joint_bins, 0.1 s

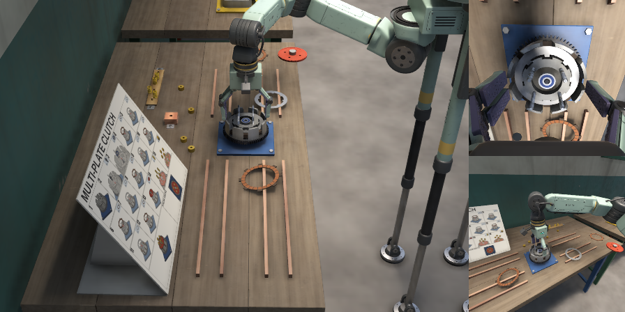R joints 27 106 -82 96 -73 96 -19, 696 198 85, 0 0 -100, -100 -1 0, 105. Torso joints 583. Base. Camera 689 1672 1052, 2 -80 -60, -100 -2 -1

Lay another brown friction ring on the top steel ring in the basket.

137 129 130 132 130 128 133 224 128 128 128 128
